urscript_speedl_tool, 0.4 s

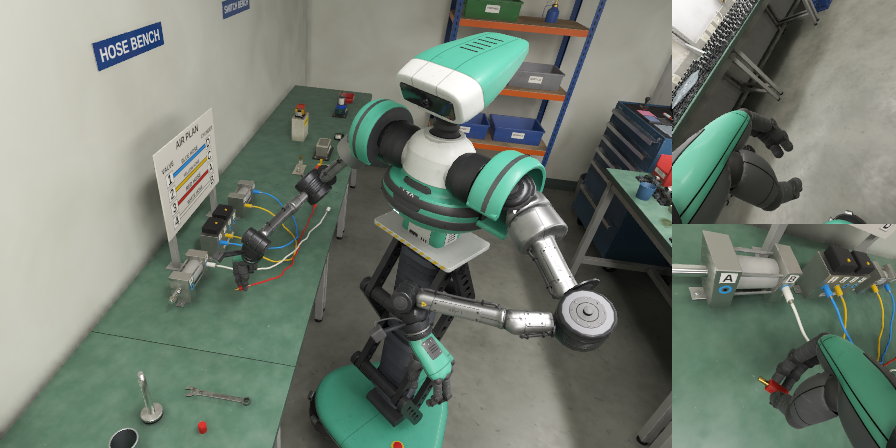R -224 910 997, 6 99 -14, -50 15 85, 7, tips 16 35 123, 23 57 125, 6 57 125, -10 42 56, -22 41 51. L 244 820 584, 0 100 0, -67 0 74, 32, tips 15 -23 124, 24 -71 125, 6 -71 125, -10 -40 66, -22 -39 59. Base. Camera 992, 4 56 83, 100 -6 0

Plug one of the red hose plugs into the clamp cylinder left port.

speedl(in_tool([0.105, -0.033, 0.012, 0.10, 0.03, 0.53]), a=5) # right
rq_move(255) # right
set_thumb([0.000, 0.000, 0.000]) # right
set_index([0.000, 0.000, 0.000]) # right
set_middle([0.000, 0.000, 0.000]) # right
set_ring([0.000, 0.000, 0.000]) # right
set_little([0.000, 0.000, 0.000]) # right
speedl(in_tool([0.000, 0.000, 0.000, 0.00, 0.00, 0.00]), a=5) # left
rq_move(169) # left
set_thumb([0.000, 0.000, 0.000]) # left
set_index([0.000, 0.000, 0.000]) # left
set_middle([0.000, 0.000, 0.000]) # left
set_ring([0.000, 0.000, 0.000]) # left
set_little([0.000, 0.000, 0.000]) # left
set_base([0.000, 0.000, 0.000])
